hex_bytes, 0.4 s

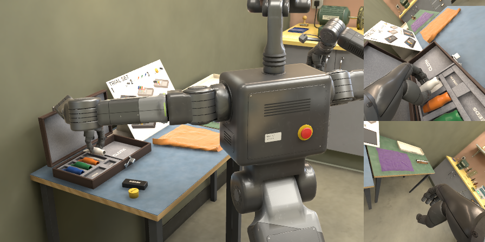R 503 581 1891, 0 100 1, -12 -1 99, 36, tips 15 21 125, 21 72 125, 4 73 125, -12 73 122, -27 75 109. L -341 796 1708, 0 100 0, -52 0 -86, 19, tips 15 -29 124, 23 -64 125, 7 -63 125, -10 -43 56, -22 -41 51. Base. Camera 862, -1 37 93, 100 2 0

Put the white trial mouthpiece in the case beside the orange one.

8008008008008008009F48008008008008008008008008008008008008008008008097FA81880C79B7FFF5A800800800800800800800800800800800800800800800800800800
